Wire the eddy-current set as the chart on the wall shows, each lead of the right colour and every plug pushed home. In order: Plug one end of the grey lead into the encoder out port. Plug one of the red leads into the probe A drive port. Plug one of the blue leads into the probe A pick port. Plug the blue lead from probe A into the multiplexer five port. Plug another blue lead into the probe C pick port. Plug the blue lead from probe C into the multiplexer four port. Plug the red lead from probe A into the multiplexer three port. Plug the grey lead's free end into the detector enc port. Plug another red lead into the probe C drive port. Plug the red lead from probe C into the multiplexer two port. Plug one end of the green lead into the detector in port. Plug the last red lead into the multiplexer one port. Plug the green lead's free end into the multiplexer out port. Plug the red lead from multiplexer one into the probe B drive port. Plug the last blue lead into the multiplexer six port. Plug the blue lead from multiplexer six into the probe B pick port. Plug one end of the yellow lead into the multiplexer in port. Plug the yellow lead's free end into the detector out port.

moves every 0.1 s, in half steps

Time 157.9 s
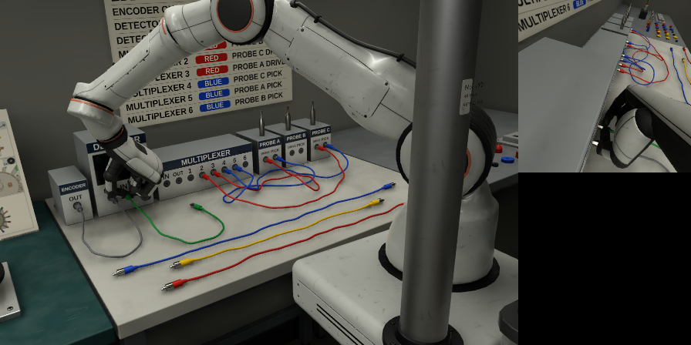C520 R412607516459590518583528549000t522551654i526577658m509564589r486561580l469559573e496499440

hold
R499496507t503509496i502490495
R500496504t500499500i500499500
R501496502i500501500
R502496499500500500500t500498500i500502500
R506492498t500498500i500503500
R509484494t500497500i499503500
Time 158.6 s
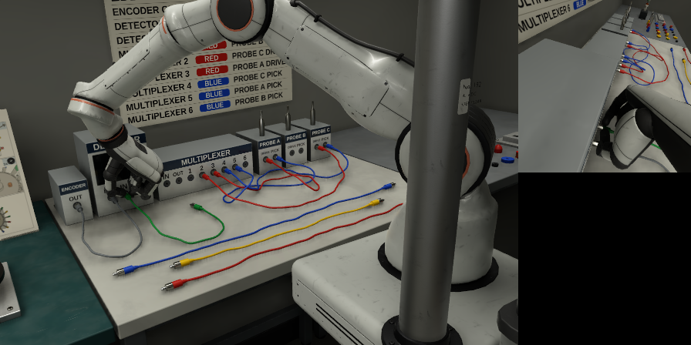C520 R412607516459590518583528549001t521549654i526579658m509564589r486561580l469559573e496498440

R519468488t501492500i498510499m500498506r500497504l501498503
R531456475t501487501i498514499m500499508r500496505l501496505
R541450453t502489502i499513499m500500508r500498509l501498507
R549454430t501495500m500500508l501499505
R550466415t502500500m500499507r500500504
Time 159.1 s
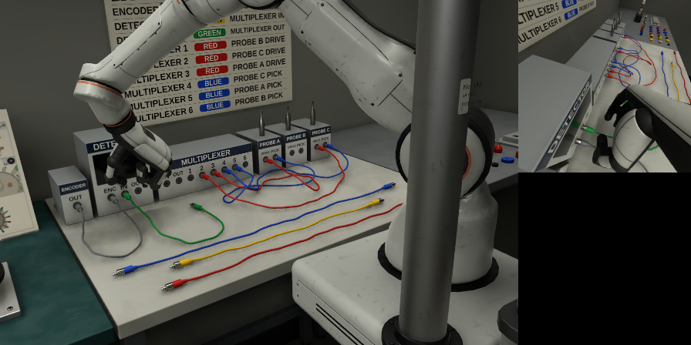C520 R420596506459589518582528549021t523536655i524595657m509563599r486558588l469556580e505485432

R546478412t501501499m500499506r500500503l500500502
R538488424r500500503l500500502
R529492443r500500503l500500503
R516496470r500500503
R507498491r500499502l501500502
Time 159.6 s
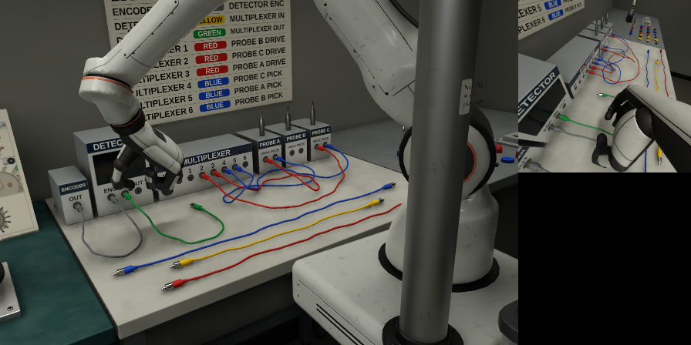C520 R429592489459589519583528549020t524537654i524596657m509562605r486558593l469556583e513475423

hold
hold
B500499500
B501491500
B502476500
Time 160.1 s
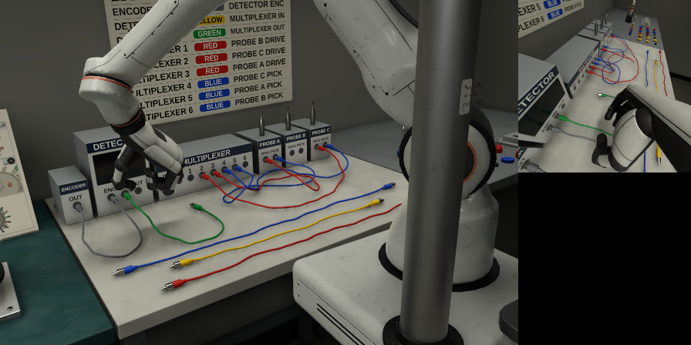C520 R430593489460590518583527549020t524537654i524596657m509562605r486557594l470556584e514475424

B503462499
B503452499
B503449500
B503452500
B503462499
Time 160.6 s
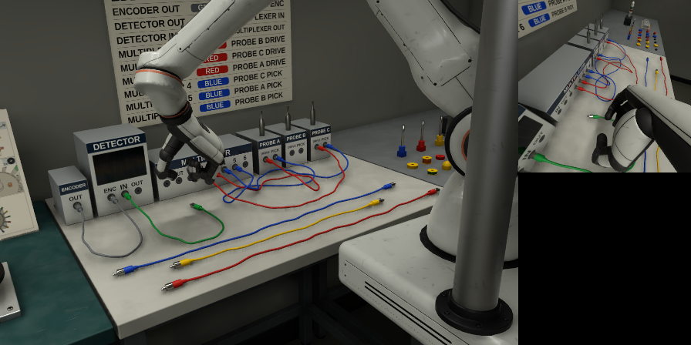C520 R450592502459590518583528549020t524537654i524596657m509562605r486557594l470556584e535475438

B502475499
hold
hold
hold
hold
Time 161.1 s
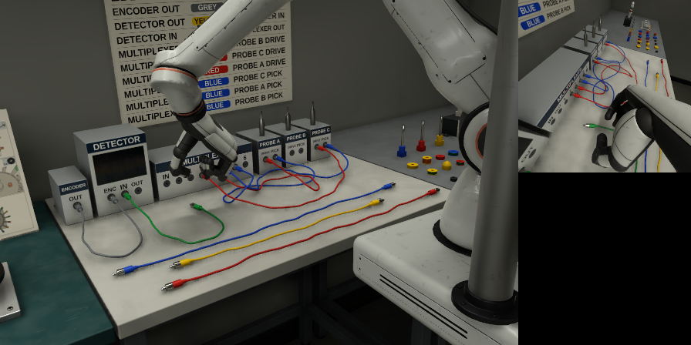C520 R457593506460590518583528549020t524537654i524596657m509562605r486557594l470556584e540475441

hold
R505498474502494499500t500498500i500502500
R507502448504488498500
R508506430506480500500i499502500
R508512423507470497500
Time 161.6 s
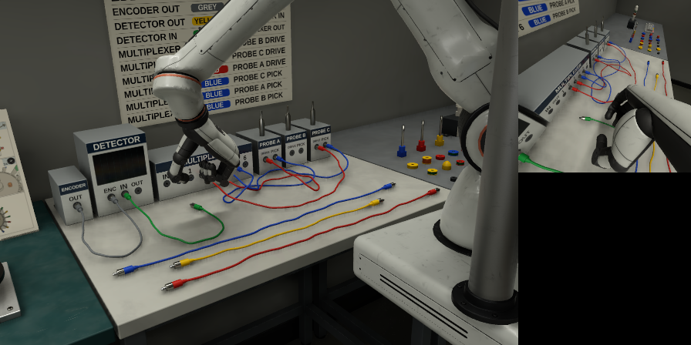C520 R457593499459589518580526554023t524536654i524597657m509562605r486557594l470556584e543473437

R508512419509466496500
R508510419509466496500
R510506418507466497500
R508504419507468497500
R508504419507468497500
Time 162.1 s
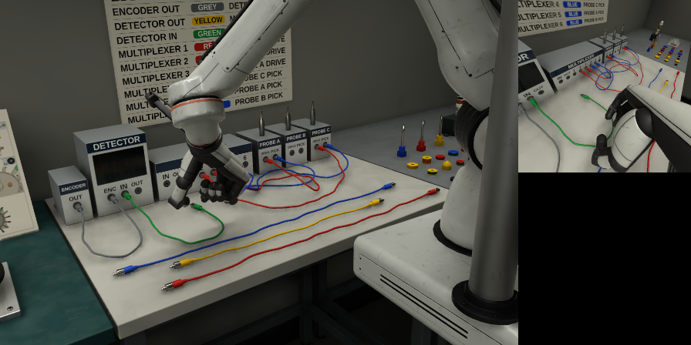C520 R459596474457589512557517581023t524536654i524598657m509562605r486557594l470556584e549468427

R507506422507466497500
R507506422507466497500
R507510422507466497500
R507516422507466497500
R508522423507466497500
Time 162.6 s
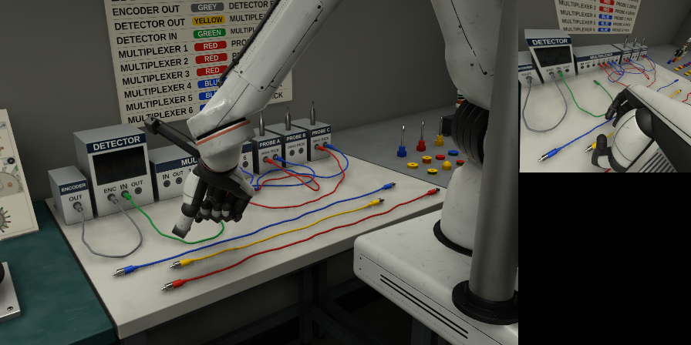C520 R461599452457590505528508596023t524536654i524598657m509562605r486557594l470556584e554466419

R507526428507466497500
R506530429507468497500
R506528439506474498500
R505522453504480498500
R503510475501490497500
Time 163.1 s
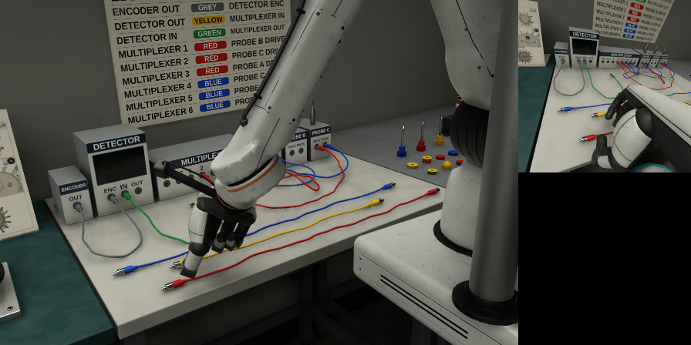C520 R462607434459591501502499600023t524536654i524598657m509562605r486557594l470556584e552467413

R501502493
hold
hold
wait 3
R501498502
hold
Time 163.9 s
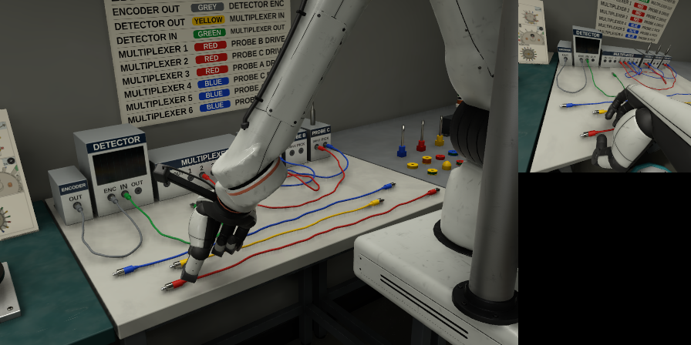C520 R462607433460591500501500600023t524535654i524598657m509562605r486557594l470556584e551467413

hold
hold
R480518497t501506500i501495500
R461534494501502502500
R468540496500504500500t500505500i500495500
R487536499i500495500
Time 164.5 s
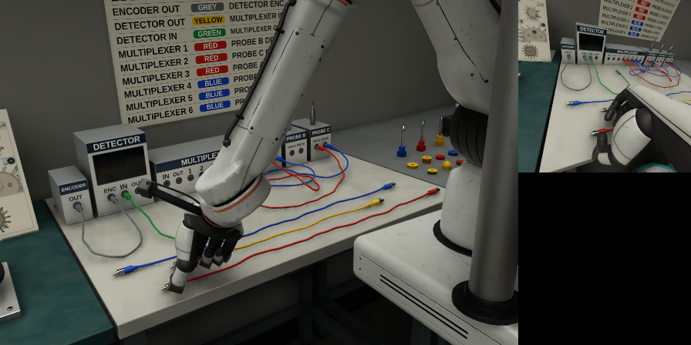C520 R456613432460592501502500600015t525541654i524593657m509562605r486557594l470556584e543472411

R498526501i501495500
R501516502499500503500t500501500i501495500
R503506501t500503500i501495500
R504504500i500495500
Rt500504500i500495500
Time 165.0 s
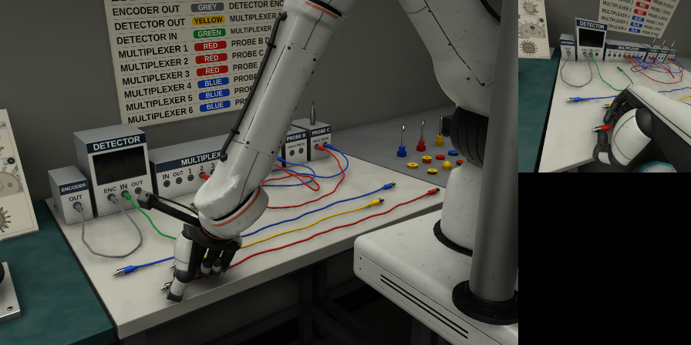C520 R455617432459591501502500600009t525544654i526585656m509562605r486557594l470556584e540474411

Ri500496500
Rt499503501i500496501
Rt499504501i500496501
Ri500496501
Rt499504500i500499500
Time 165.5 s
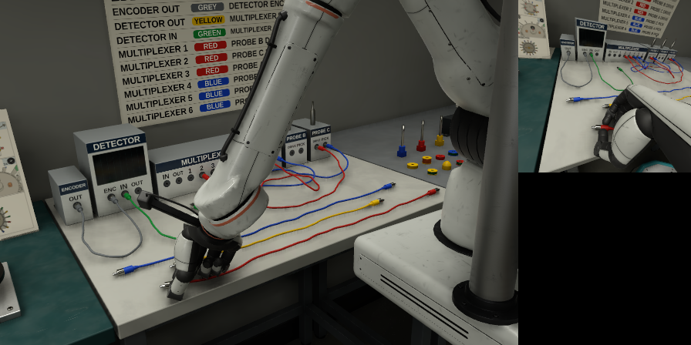C520 R455617432459591501502500600002t525548655i526580657m509562605r486557594l470556584e540474411

Rt499500499i500499499r500500499
Rt500502499i501497498m500500497r500501497l500500497
Rt500504498i501495497m500499495r500500496l501500496
Rr500500496l501501496
Rt500505499i501495499m500500495r500500496l501501496
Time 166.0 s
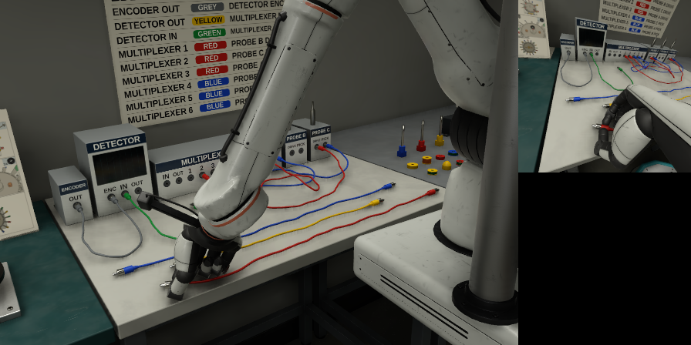C520 R455617432459591501502500600000t525549653i526578655m509561601r486557590l470556581e540474411

Rm500500495r500500496
Rr500501496l500501497
Rt500506499m500500496r500501496l500501497
Ri500495498m500500496r499501496l500501497
R502498504t500507498i501494497m500500496r499501496l500501497
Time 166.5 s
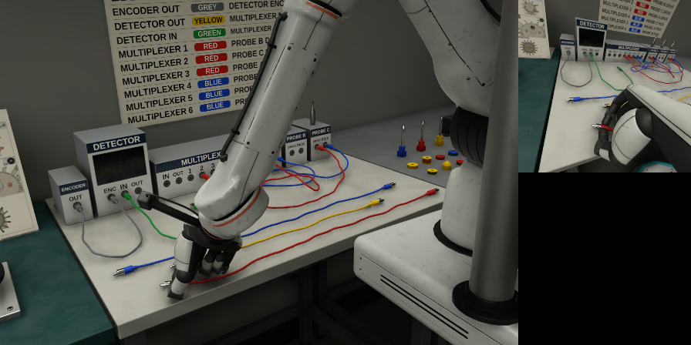C520 R455617432459591501502500600000t526550654i527577656m510562594r486558584l470558575e540474411

R501478508502504499500t500508497i501492496m500501496r499501497l500501497
R503452518504510498500t500507497i501494497r500501497l500501498
R505438545506518498500t500506497m500502498r500502498
R507440575505526496500t500505498i501496498
R506450590507530495500t500506497i501495497r500502499
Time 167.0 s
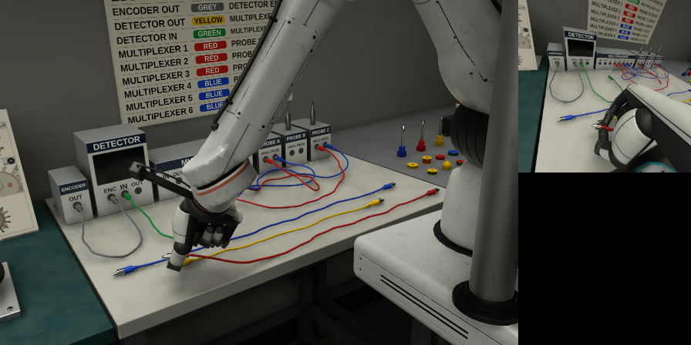C520 R456606442461592509515497599000t525550655i526577656m510563589r486560580l469559573e545470414

R506458595509532494500t500507497i501494497
R508466598509534494500t500508496i501493496
R507474603509534496500
R507484603509532496500t501510496i502491496
R508492605509532496500
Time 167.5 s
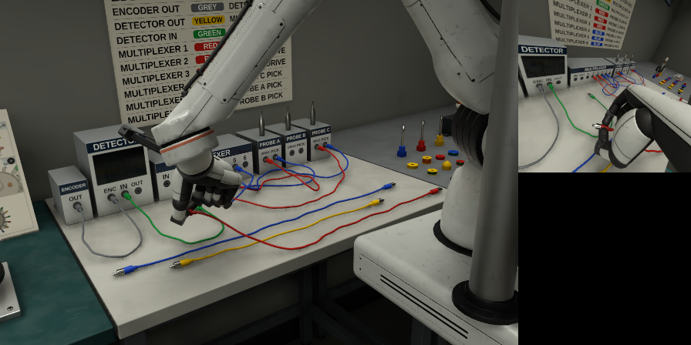C520 R458598470471592525543490590000t525550654i526577656m510564589r486561580l469559573e541472422

R507498603511534495500
R507502603511534495500
R506506605511532495500
R507508607509532496500
R507512603509532496500
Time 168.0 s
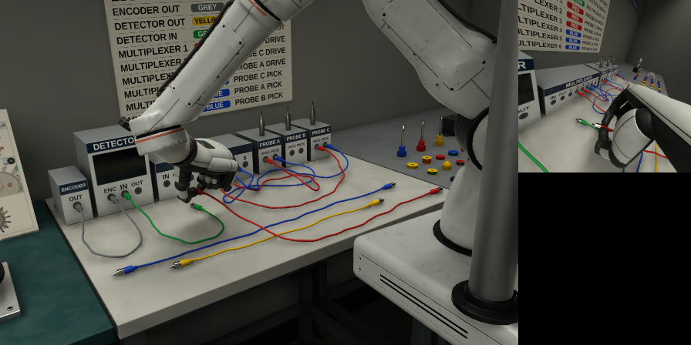C520 R460598496483591537565482573000t525551655i527577657m510564589r486561580l469559573e529482433

R507516603510532494500
R501524603510532494500
R494528597509532496500
R487528574508524499500
R482526552506514500500
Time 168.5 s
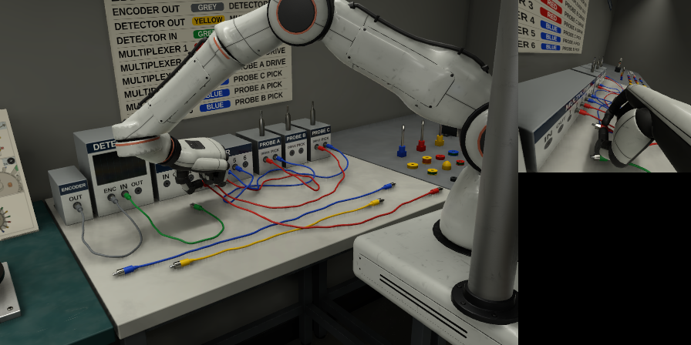C520 R459605526502589546584474547000t525551655i527577657m510564589r486561580l469559573e516503448

R488514524504506500500
hold
Rt501508496i501493496
Rt500505498i500495498m500501499r499501499
Rt500504498i500496498r499501500
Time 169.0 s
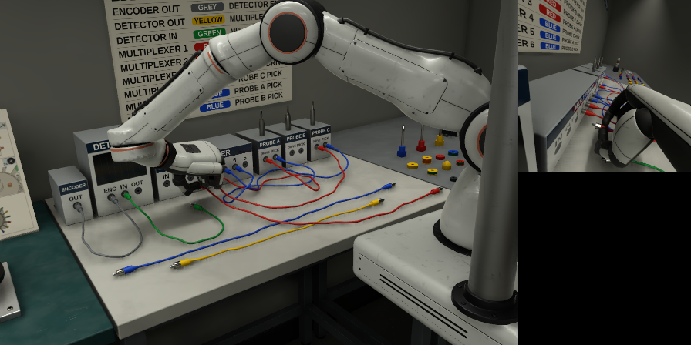C520 R458607529503588548585473544000t525551655i527577657m510564589r486561579l469559572e514509449

Rm500500501
Rt501504498r500500501
hold
hold
hold
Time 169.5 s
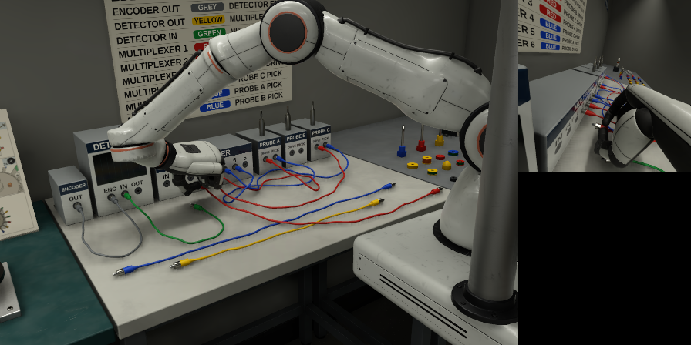C520 R458607529503588548585473545000t525550655i526577657m510564590r486561580l469559573e514508449

R494496517497492497500
R486496536494486496500
R485496538495490498500
R486496529t501505498
R489498520t500506497i501495497r500500499
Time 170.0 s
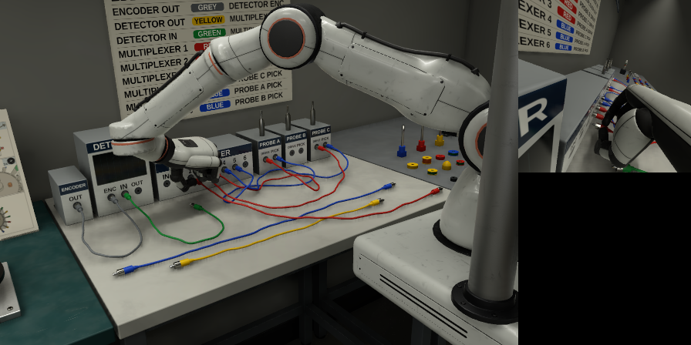C520 R454607536502590545581473551000t525550655i526577657m510564590r486561580l469559573e513512453

R492498512t500504498i500496498m500500499
R495496509
R497494508i501496498m499500500
Rt501505498
Rt502506498i501495498
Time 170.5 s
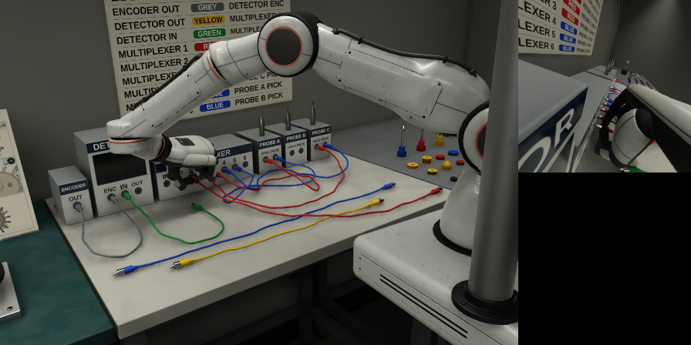C520 R452607538502589545581473551000t524550654i526577657m509564590r486561580l469559572e513514454

Rt502507497i501494497
Ri501493497
Rt502508497i501492496m501500499
Rt503509496i502491495
hold
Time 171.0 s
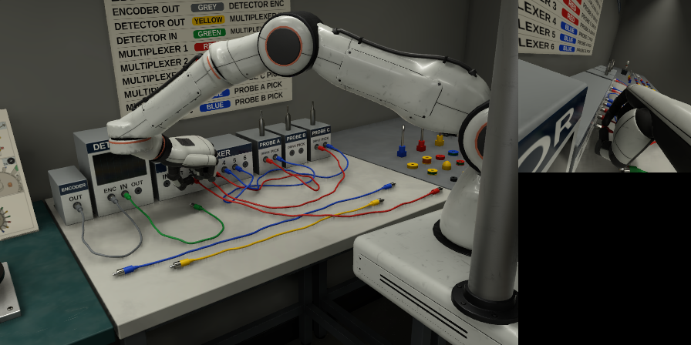C520 R452607538502589545581473551000t524550655i526577657m510564589r486561580l469559572e513514454

hold
R500496504t503511495i502490494m500500501
R497496508t503517492i503484491
R496496510t503519491i503483490
R494496511t504520490i504482489
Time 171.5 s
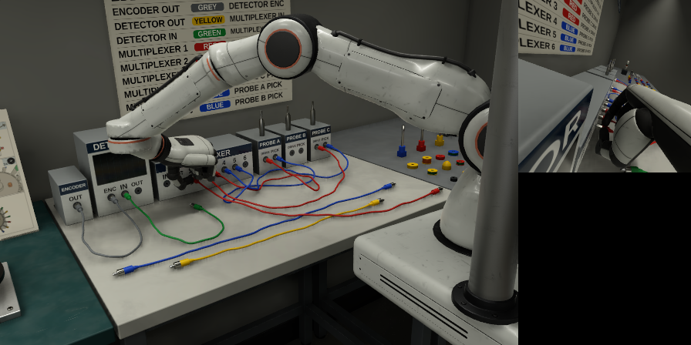C520 R451607539502589545581473551000t523551654i526577657m510564590r486561580l469559572e512515454

R494494513
R494494513t505519491m500500499
R494494513
R496496512
hold
